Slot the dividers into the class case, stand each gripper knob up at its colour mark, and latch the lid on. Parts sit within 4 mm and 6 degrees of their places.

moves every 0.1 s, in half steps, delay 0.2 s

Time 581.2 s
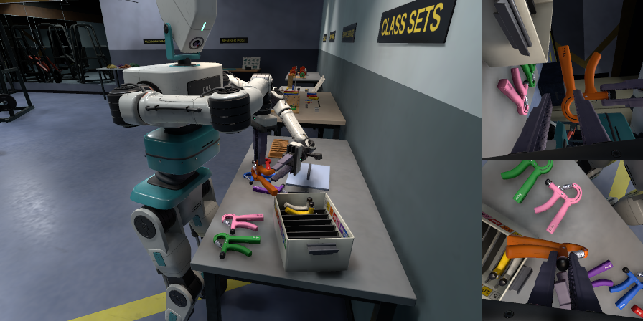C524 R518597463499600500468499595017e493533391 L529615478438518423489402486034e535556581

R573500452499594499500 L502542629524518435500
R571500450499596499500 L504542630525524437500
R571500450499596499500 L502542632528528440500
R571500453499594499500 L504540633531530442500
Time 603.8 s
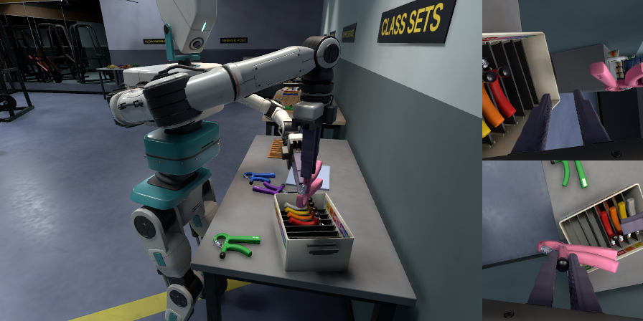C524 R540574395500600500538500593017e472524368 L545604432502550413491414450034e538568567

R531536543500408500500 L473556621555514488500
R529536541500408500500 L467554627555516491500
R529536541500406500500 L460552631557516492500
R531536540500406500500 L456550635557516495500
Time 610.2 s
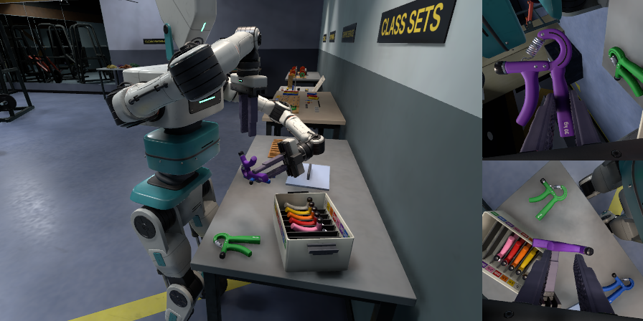C524 R504566449500600500449500586034e480513380 L510599443415514450519598496021e542574545

L496486479512498524500
L499494493504500510500
L500498500
hold
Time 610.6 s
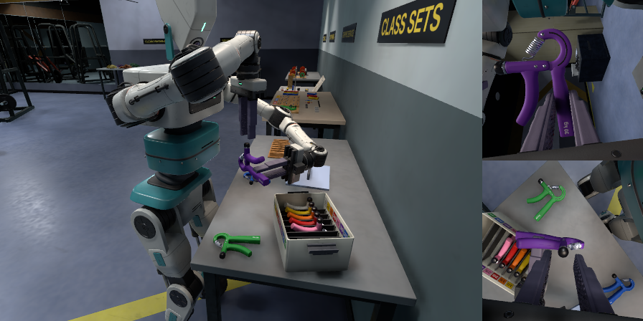C524 R504568449500600500449500586034e480514379 L509595437414500449495600508021e541577540

hold
R500504500
R499510499501498501500
R499524499
R500536500
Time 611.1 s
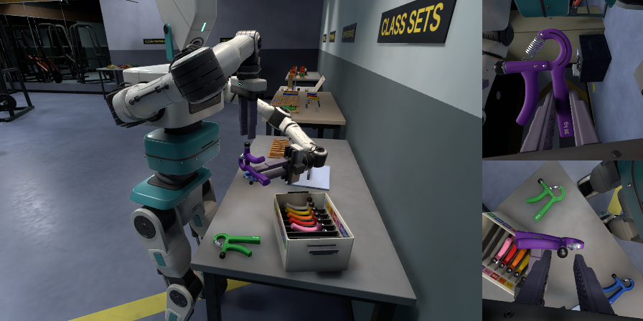C524 R504568449500600500448500586034e480514379 L509595437414500449495599509021e541577539

R500540500
R500538500
R500528500
R500514500
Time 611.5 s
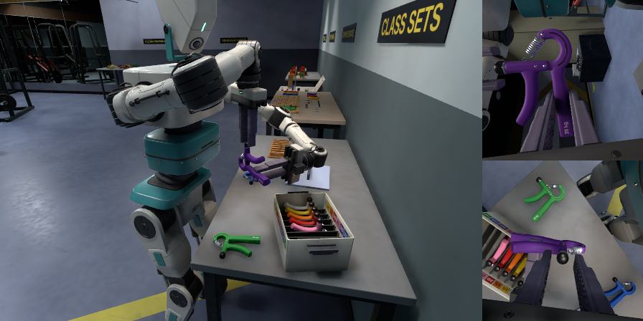C524 R504576449499600500448499585034e481519378 L509595437414500449495599509021e541577539

hold
R500500500
R500500500500500500466
hold
hold
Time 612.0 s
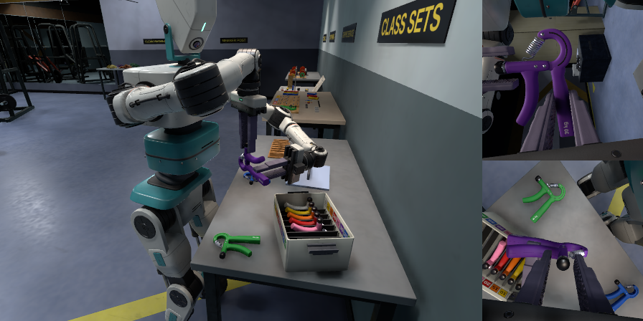C524 R504579449499600501448499585034e481520378 L509595437414500449495599508021e541577539

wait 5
L500500500500500500513
hold
hold
hold
hold
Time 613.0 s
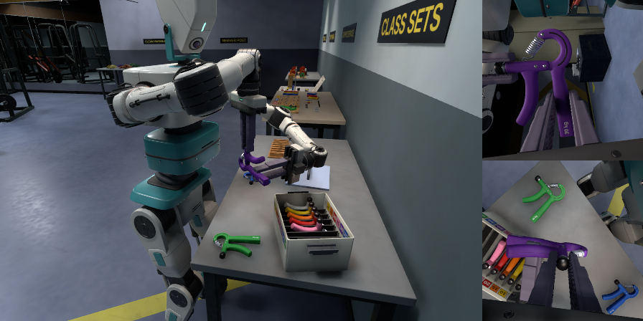C524 R504579449499600501448499585017e481520378 L509595437414500449495599509021e541577539

R500500500
L503500503
L508500506
L524500513
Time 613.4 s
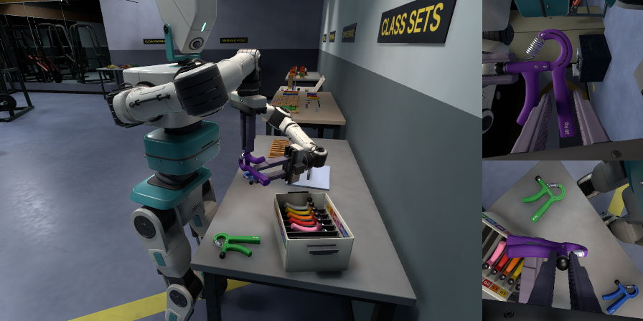C524 R504579449499600501448499585017e481520378 L509595437414500449495599509034e541577539

L543500525
R504500499500504500500 L555502536500500497500
R509502494500510500500 L556504543497500494500
R523508483500526500500e493498493 L542516557489504480500
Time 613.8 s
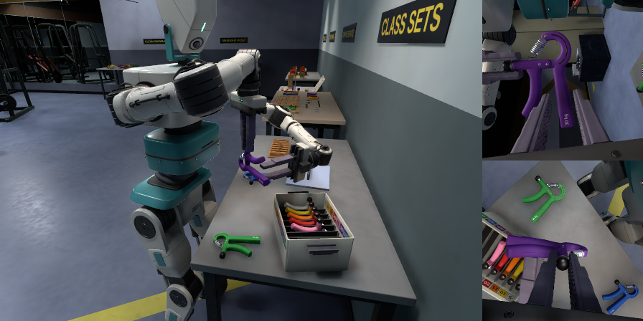C524 R504579449499600501449499586017e481520378 L518595443414501449495600509034e541575541

R546516470500550500500e490498490 L522532577478508457500
R567520457500570500500 L509546598468514439500
R580524450499584499500 L504556613460524427500
R584526446497590500500 L503562623457534422500
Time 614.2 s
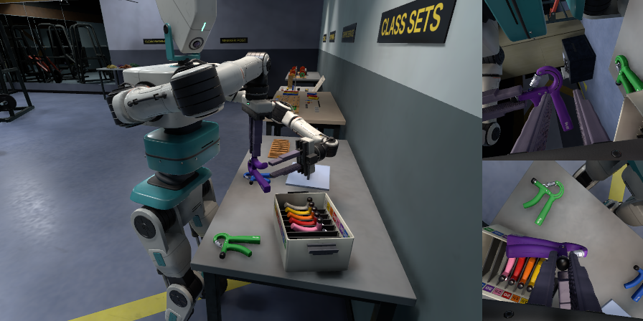C524 R511582444499600501475499597017e480520376 L524600456414514451519598496034e542573548

R586528445499592499500 L502562626459540423500
R586528445499592499500 L502560626461548426500
R584528443499592499500 L504562627466554427500e469460583
R586528445497592497500 L507560627470562432500
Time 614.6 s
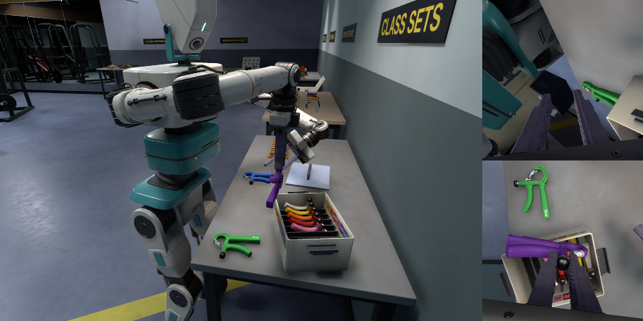C524 R532589430499600501550500586017e480524376 L525615487424554464565559452034e537565573

R586526445497592497500 L508558626473568435500
R580524447499586499500 L507558627478574440500
R573522454499576499500 L508556629482578445500
R554518467499558499500 L510552622489576452500
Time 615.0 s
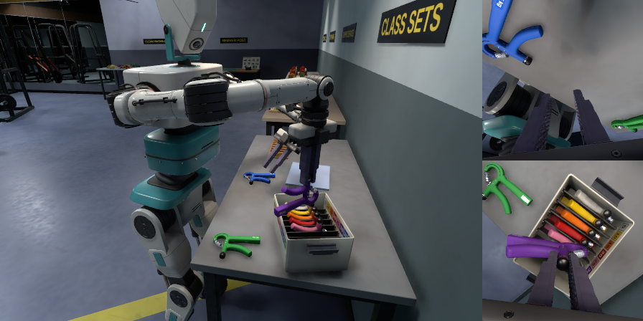C524 R551595418499600501594500534017e485527381 L526628515446583483548513413034e527556591

R533510482499534499500 L510546610495572457500
R516504493499516499500 L507532582499556470500
R504500499 L505518548500534483500
L504510521502516493500
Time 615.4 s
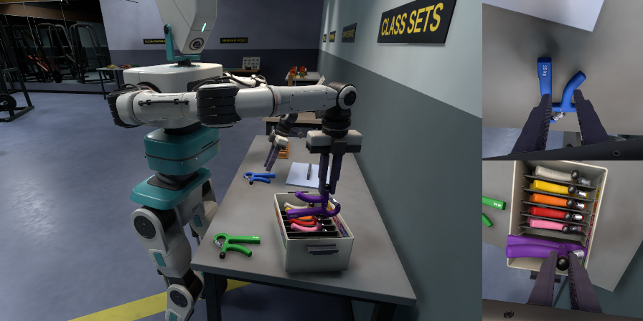C524 R559597413500600500600500504017e489529385 L528638539471596499500499400034e516548602

hold
L499500501
hold
hold
hold
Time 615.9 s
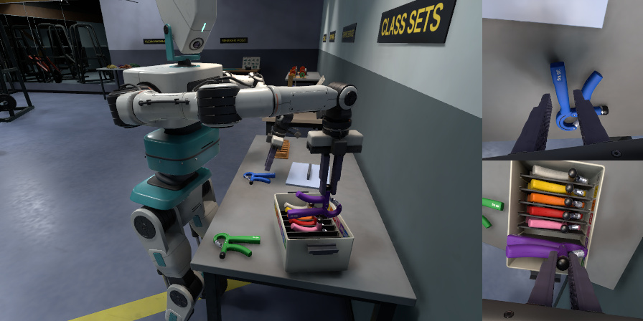C524 R559597413500600500600500503017e489529385 L529639542474596502493500400034e515547603

R500502500 L500504500
R500508500 L499510501
R500520500500502500500 L493522501
R500534500 L490534501499498499500
R499544499 L490540501
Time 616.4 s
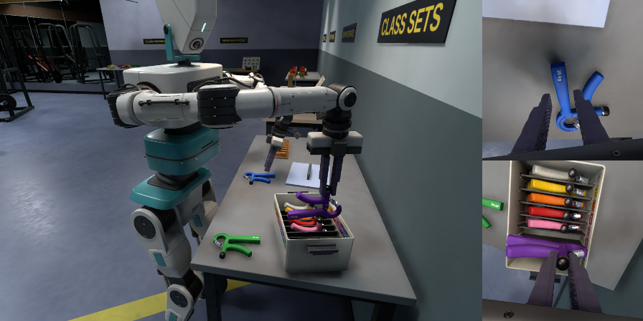C524 R559600413500600500600500503017e489530385 L528642542474596502493500400034e515548602

R500550500 L490538501
R500552500 L493526501
R499552501 L497512500501500499466
R499552501 L499504499
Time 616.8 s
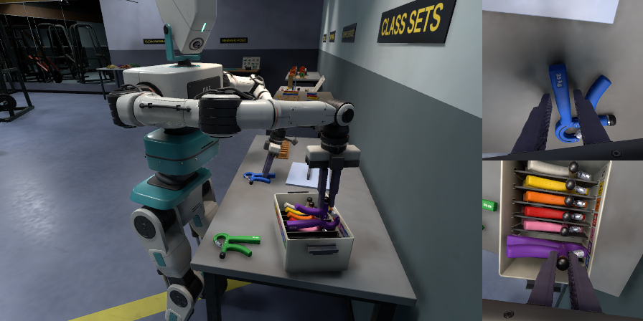C524 R559611413500600500600500503017e489535385 L526649542474597501494500400034e515550602

R500552500
R500552500
R500552500 L500500500
R500546500
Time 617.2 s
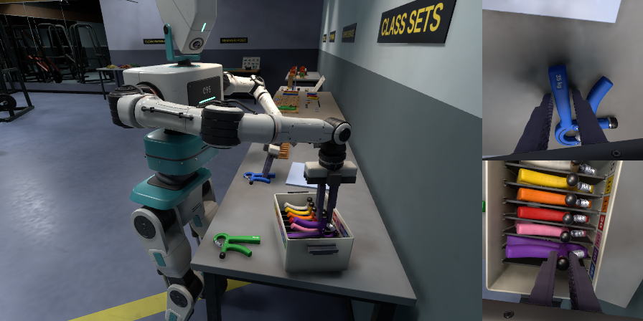C524 R559621413500600500600500503017e489540385 L526650542475597502494500400022e515550602

R500536500
R500522500
R500510500499500499517
hold
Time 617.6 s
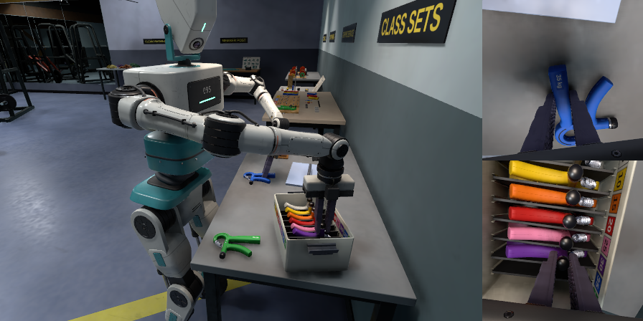C524 R559631413500600500600500503017e490546387 L526650542475597502494500400021e515550602

R500506500
hold
hold
hold
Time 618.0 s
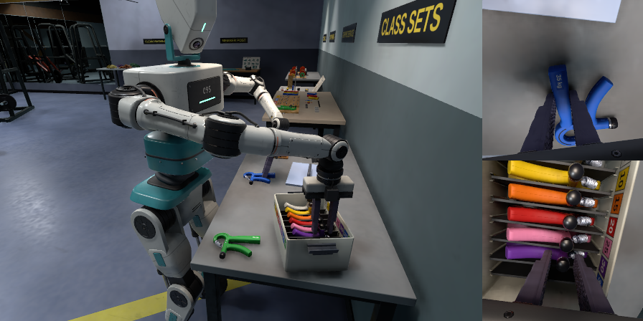C524 R559631413500600500600500503034e490546387 L526650542474597502494500400021e515550602

hold
hold
hold
hold
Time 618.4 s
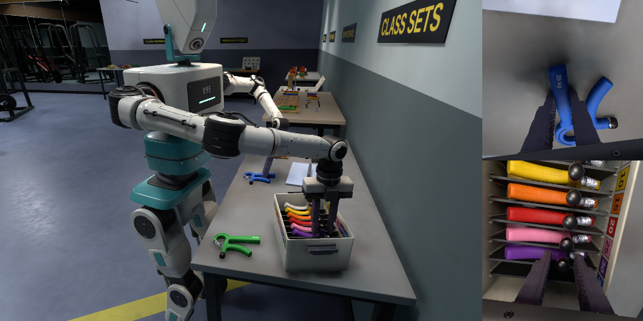C524 R559631413501600500600499503034e490546387 L526650542475597502494500400021e515550602

R500492500 L500488500
R500480500 L500472500
R500450500 L504444493496498499500
R500422500e496454490 L512424480489496497500
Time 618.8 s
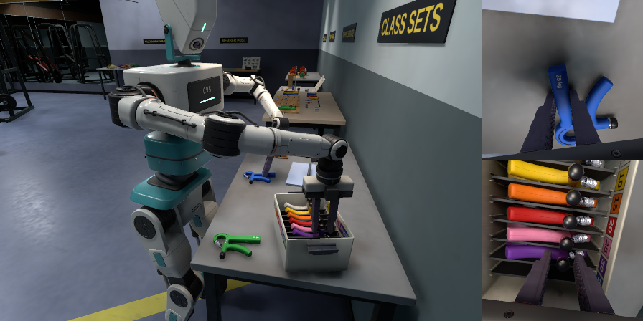C524 R559630413501600499600499503034e490546387 L526648542475597502494500400021e515550602

R493398507501496501500e493440490 L526432449476490493500
R483386517501492501500 L541450421462482487500
R467392538500482500500 L548466400451478484500
R450406557499474501500 L551474389444478482500
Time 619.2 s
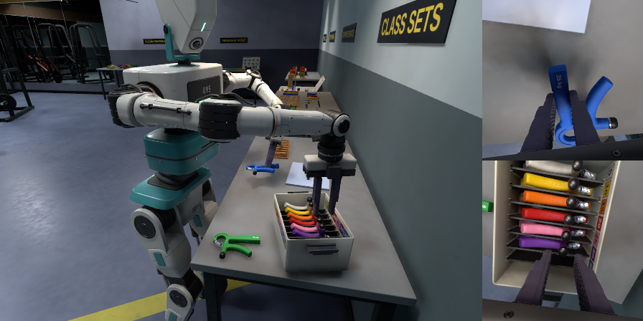C524 R558611414501600500600499505034e489536385 L530634534480597487499487401021e511543605

R437428573500468503500 L547476388441476482500
R428448581500462503500 L540476386441476482500
R422458584501460501500 L528472386442476484500
R427462582501462501500 L518472393444478485500
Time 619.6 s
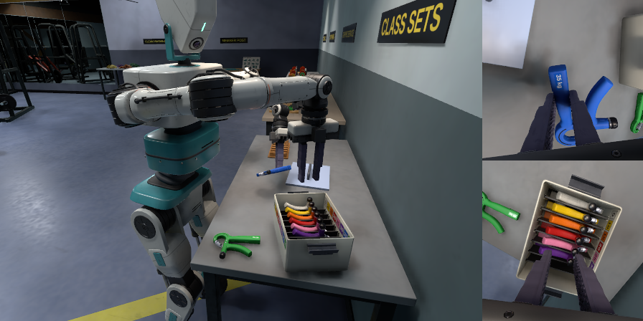C524 R546592427501600500597499526034e486525382 L541628510498584446511447416021e509541606

R448476559500474503500 L508478422456484489500
R471488534500486503500 L501488455475490494500
R483492520501490501500 L498492466482494495500
R484492518501490501500e500498503 L492488463480496497500e514514489
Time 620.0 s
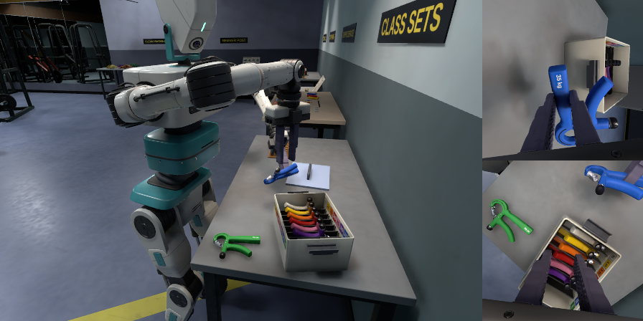C524 R533585442501600499588500548034e485519383 L544623491514560421515420442021e511545605

R484492521501492501500e500494506 L493488465480496497500e520510489
R484494521501492501500 L499492470485494496500e519514488
R483494520500492500500 L499492465482492495500
R486494517500492500500 L491482436465488492500
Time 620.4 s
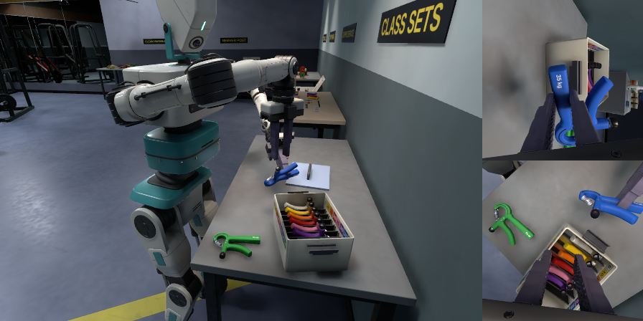C524 R529583447500600500584500555034e486518385 L543620482520546414515411456021e515549602

R487500515500494500500 L479470406448486489500e526594452
R491510508500496500500 L473466403445486489500
R497516503 L473470418452486491500
R500512500 L481478446468490495500
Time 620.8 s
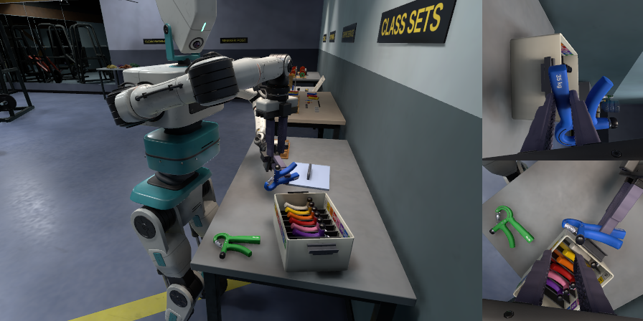C524 R526583450500600500581500558034e486517386 L541616467530519406512402484021e519561596

L490488473483496497500
R500500500 L496494490493500498500
hold
hold
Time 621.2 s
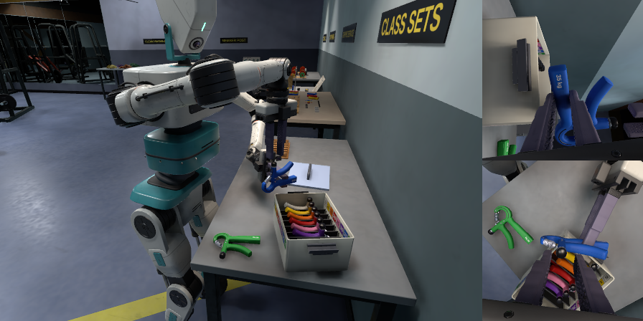C524 R526585450500600500581500559034e486518386 L537612457536498407508401506021e520578586

R499504499501498501500
R497510497
R499524499500498500500
R500538500
R500544500
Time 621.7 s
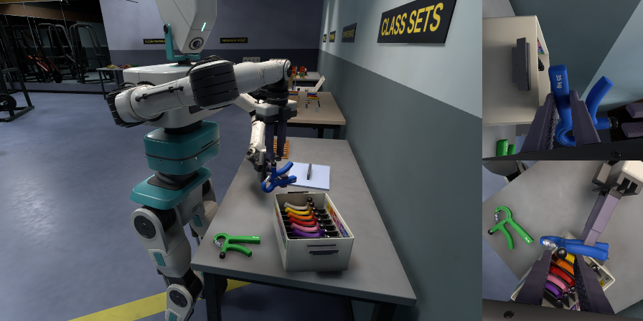C524 R526587450500600500580500560034e486520385 L537612457536498407509401506021e520578585

R500540500
R500528500
R500514500
hold
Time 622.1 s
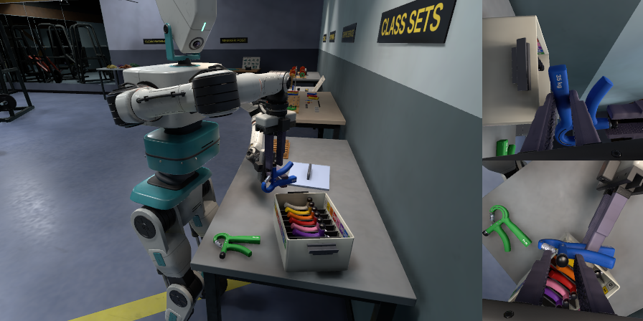C524 R526595450500600500580500560034e487523385 L537612457536498407509401506021e520578585

hold
R500500500501500499466
hold
R500500500500500500500
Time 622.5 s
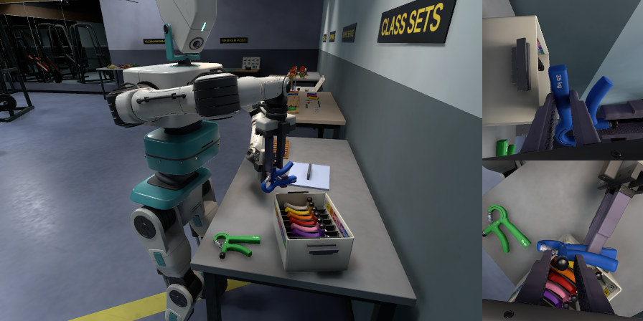C524 R526597450500600500580500560034e487524385 L537612457536498407509401506021e520578585

hold
hold
hold
hold
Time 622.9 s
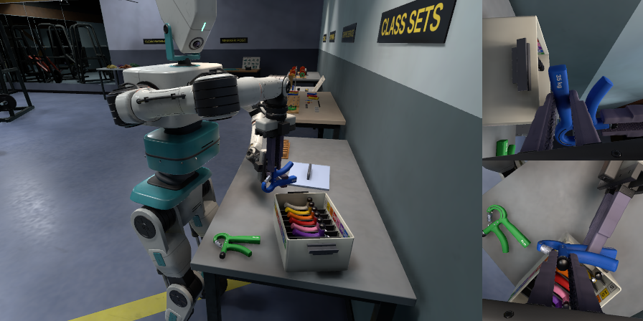C524 R526597450500600500580499560017e487524384 L537612457536497407509401506021e520578585

hold
L499500499500500500513
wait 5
L499500504
L498500510
